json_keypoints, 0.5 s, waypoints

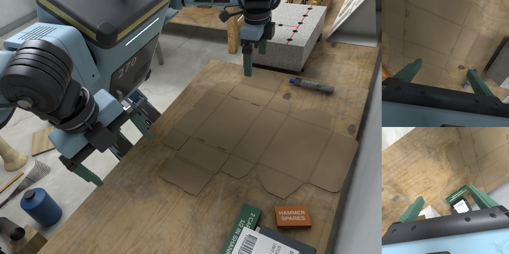R 409 -406 275, 10 22 -97, 34 91 24, 110. L 494 74 197, 0 0 -100, 0 100 0, 110. Base. Camera 726 -612 658, -42 58 -70, 87 47 -14
{"right": {"points": [397.1, -432.9, 391.2, 386.4, -465.4, 259.1, 431.1, -347.4, 290.4]}, "left": {"points": [494.1, 75.0, 317.3, 493.9, 139.5, 197.0, 494.0, 9.5, 197.5]}, "base": [0.0, 0.0, 0.000]}

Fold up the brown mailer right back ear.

{"right": {"points": [394.3, -507.4, 331.6, 376.8, -502.5, 196.3, 440.2, -404.8, 254.1]}, "left": {"points": [494.3, 74.6, 316.9, 494.0, 139.2, 196.7, 494.2, 9.2, 197.1]}, "base": [-0.1, -0.2, 0.000]}
